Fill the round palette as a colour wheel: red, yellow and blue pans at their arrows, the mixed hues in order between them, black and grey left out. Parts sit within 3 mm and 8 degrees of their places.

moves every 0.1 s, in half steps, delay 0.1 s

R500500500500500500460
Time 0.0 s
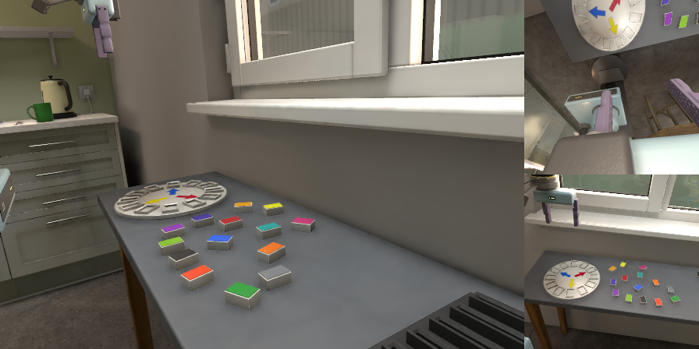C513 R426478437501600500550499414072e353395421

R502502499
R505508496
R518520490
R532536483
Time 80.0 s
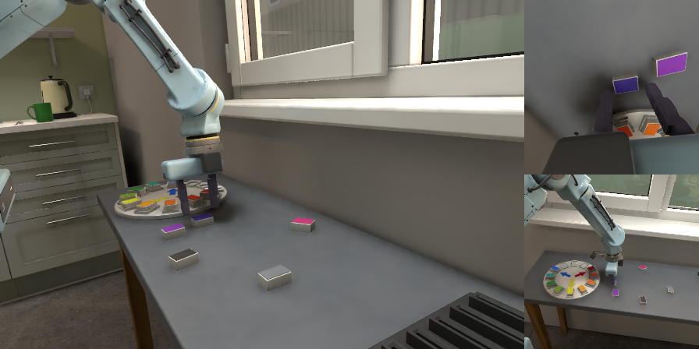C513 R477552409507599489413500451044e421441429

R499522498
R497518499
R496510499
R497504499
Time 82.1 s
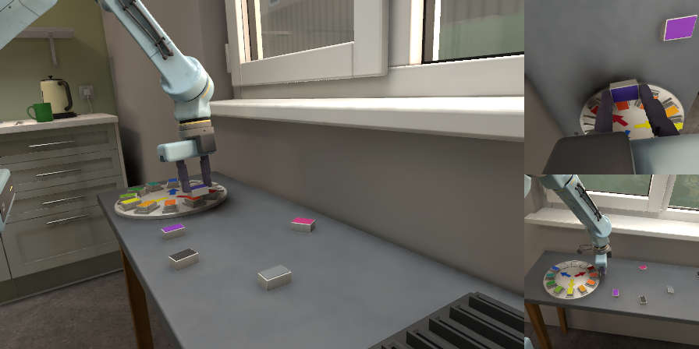C513 R471545427509599490425500434035e413433440

R470500603500466500500
R470502603500466500500
R471504601501466502500
R471506605501466502500
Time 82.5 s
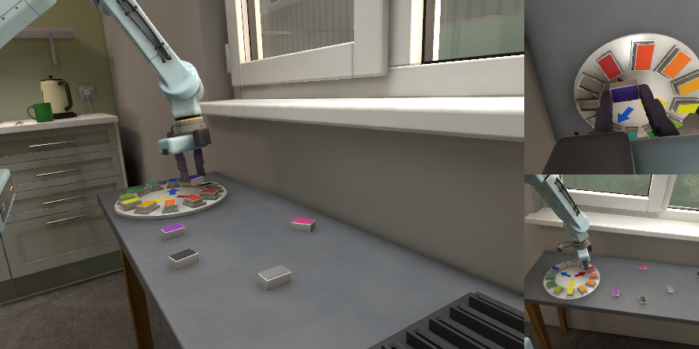C513 R465545449511599493444500417035e408431450

R471508601502468499500
R474510585502472499500
R479508568500476500500
R488506544500484500500
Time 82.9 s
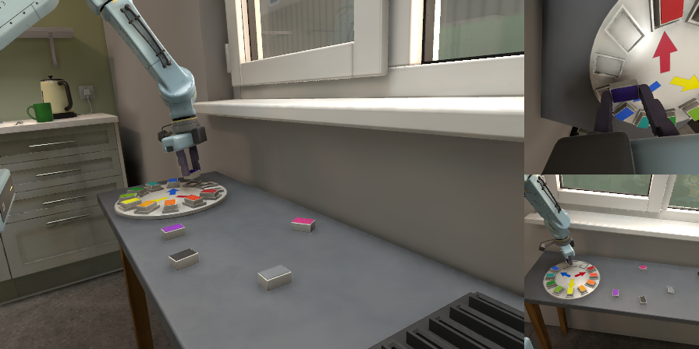C513 R459547470512599496465501406035e404432459

R494504521
R498502507500498500500
hold
hold
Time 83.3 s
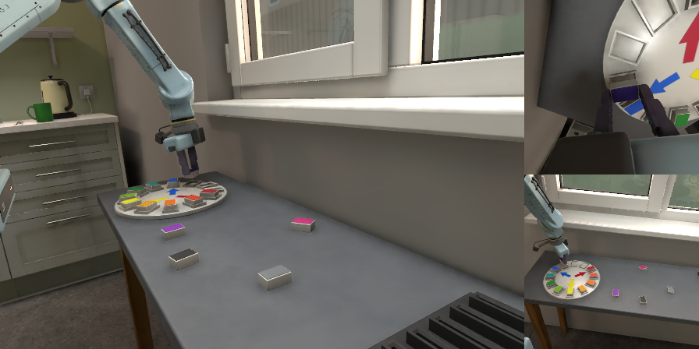C513 R458548474513599497470500405035e404433461

hold
hold
R499510498
R501518497500502500500
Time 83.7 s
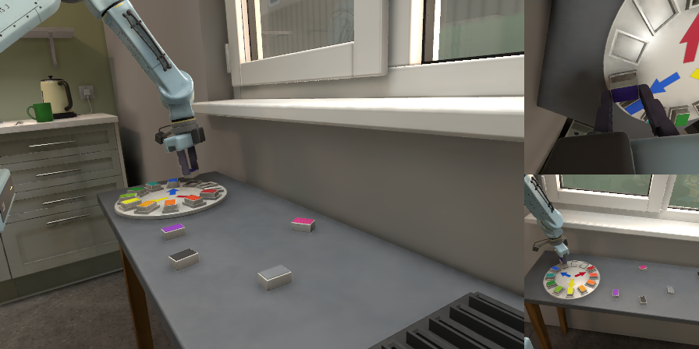C513 R458548474513599496470500405035e404433461

R501520497
R499516498
R498514501
R500510500
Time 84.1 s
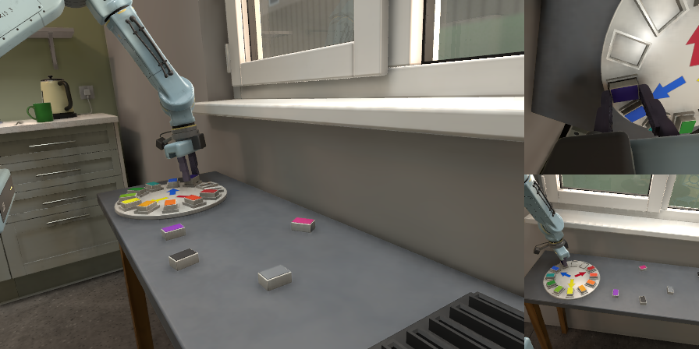C513 R458552474512599496469500405035e406436461

R500506500
R500504500
hold
hold
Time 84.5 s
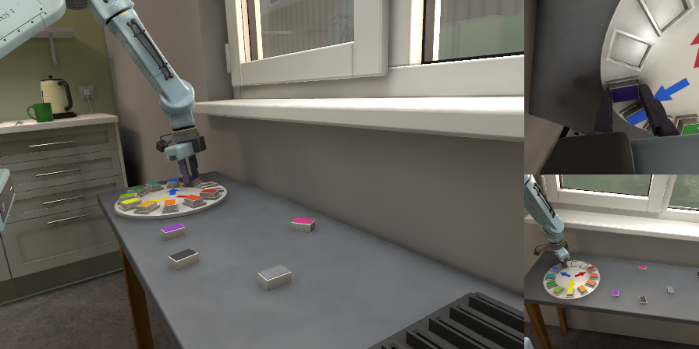C513 R458553474513599496469501405035e406436462

hold
R500500500500500500510
R500500500500500500507
hold
hold
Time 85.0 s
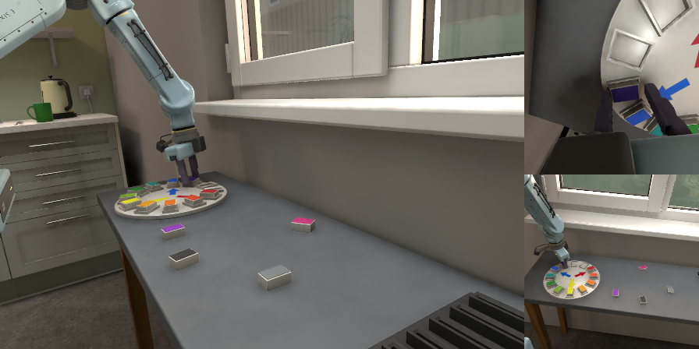C513 R458553474513599496469501405042e406436462

R500492500
R501476504
R502466499
R502468493500496500500
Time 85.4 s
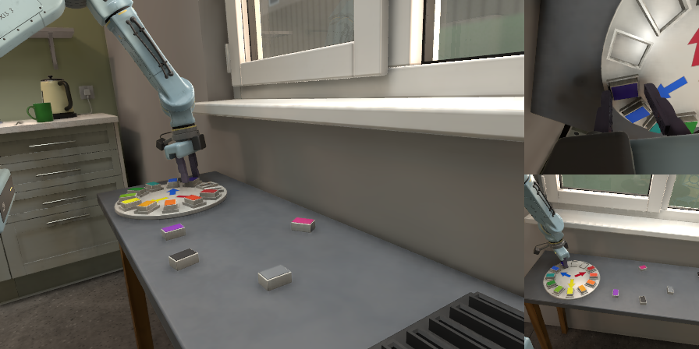C513 R458550474513599496469501405042e404434461

R502478474500490500500
R502488451500484500500
R502496425500476500500
R501500404500468500500
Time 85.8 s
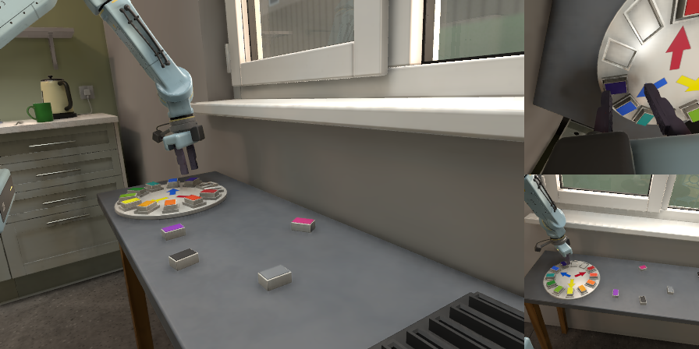C513 R458546466513599497478500403042e405430452

R502500394500464500500
R502500389500462500500
R503500391500462500500
R502500387500464500500
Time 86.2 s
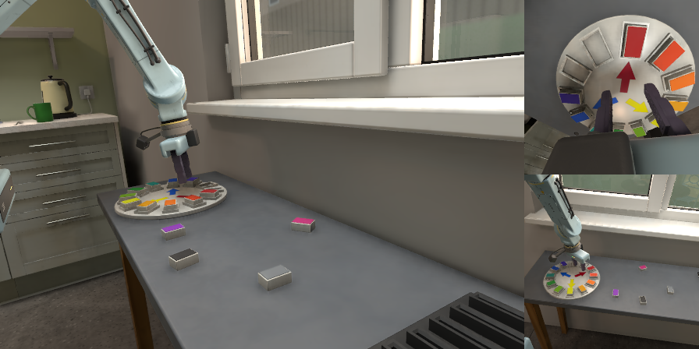C513 R459546444513599501505500400042e409426431

R502502389500464500500
R503504391500464500500
R502510389500462500500
R502514389500462500500
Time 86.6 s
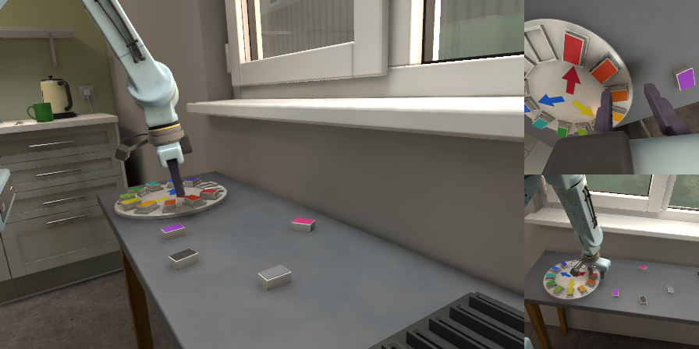C513 R459547419513599504532499405042e410427407

R501516404500468500500
R501516423500476500500
R502514451500484500500
R502510474500490500500
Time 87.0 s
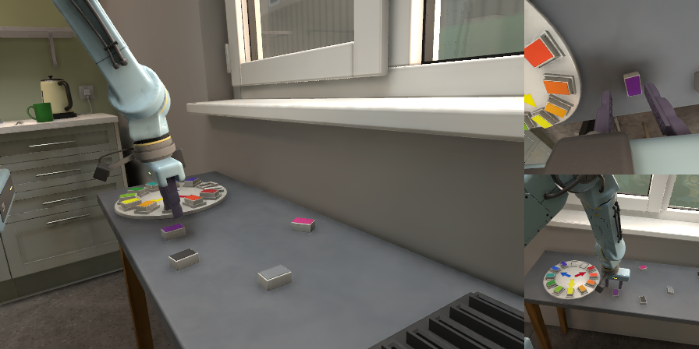C513 R459550400511599506552499414042e410431391

R499508490
R499504498
hold
hold
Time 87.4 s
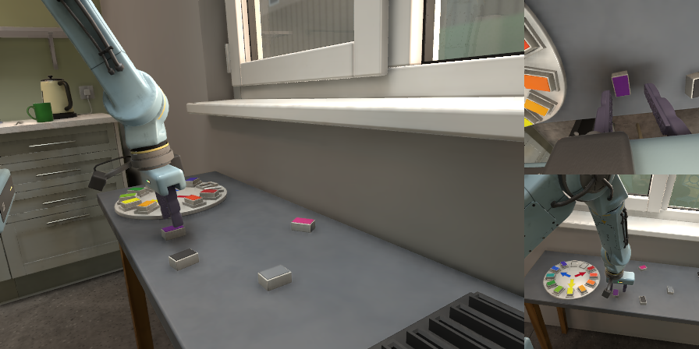C513 R459551398511599506554499416042e410432389

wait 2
R500508500500500500490
R500516500
R500520500
R502520499
